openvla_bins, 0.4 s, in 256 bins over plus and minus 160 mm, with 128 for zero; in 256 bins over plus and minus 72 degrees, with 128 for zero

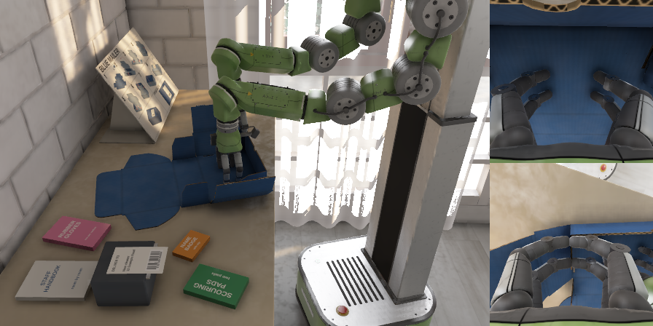R -24 -97 1392, 10 82 56, 23 53 -82, 0, tips 18 -8 130, 18 5 130, -18 6 129, -18 -6 129. L -46 29 1309, 1 84 55, 23 53 -82, 63, tips 18 40 141, 18 -39 141, -18 -39 141, -18 40 141. Base. Camera 754, -2 -84 -55

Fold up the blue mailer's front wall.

146 100 115 126 123 136 0 128 128 128 128 128 128 128 128 128 128 128 128 128 128 128 128 128 128 134 128 128 128 128 127 128 128 127 128 128 128 128 128 128 128
